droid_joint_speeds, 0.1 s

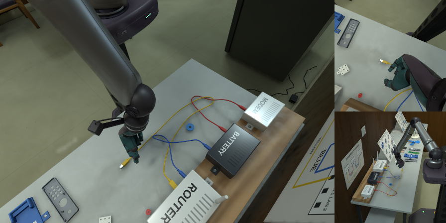R joints 52 58 25 104 112 -42 40, 402 -301 94, 44 -39 -81, -85 10 -51, 14, tips 15 26 124, 15 68 125, 7 44 74, -10 40 66, -22 40 59. Torso joints 780. Base. Camera 621 -338 621, -38 37 -85, 77 63 -7

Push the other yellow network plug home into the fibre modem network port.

[-0.38, 0.26, -0.14, -0.33, 0.15, -0.70, 0.04, 0.85, 0.000, 0.000, 0.000, 0.000, 0.000, 0.000, 0.000, 0.000, 0.000, 0.000, 0.000, 0.000, 0.000, 0.000, 0.000, 0.000, 0.000, 0.000, 0.00]
